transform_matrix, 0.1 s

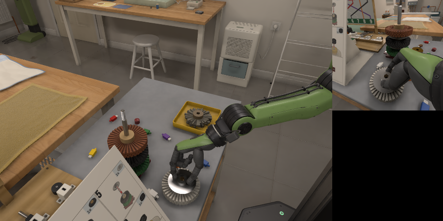R 490 -108 49, 34 46 -82, 83 -56 3, 16, tips 16 24 124, 15 65 126, 7 44 70, -10 40 62. Camera 604 251 594, -15 -76 -63, -98 21 -1
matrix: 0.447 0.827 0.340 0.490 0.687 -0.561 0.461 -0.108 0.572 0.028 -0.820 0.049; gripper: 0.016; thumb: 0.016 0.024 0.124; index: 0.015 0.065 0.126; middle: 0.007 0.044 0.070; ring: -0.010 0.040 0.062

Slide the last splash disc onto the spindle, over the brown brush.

matrix: 0.447 0.827 0.340 0.490 0.688 -0.561 0.460 -0.108 0.571 0.028 -0.820 0.050; gripper: 0.001; thumb: 0.015 0.029 0.123; index: 0.016 0.059 0.124; middle: 0.007 0.044 0.067; ring: -0.010 0.041 0.060
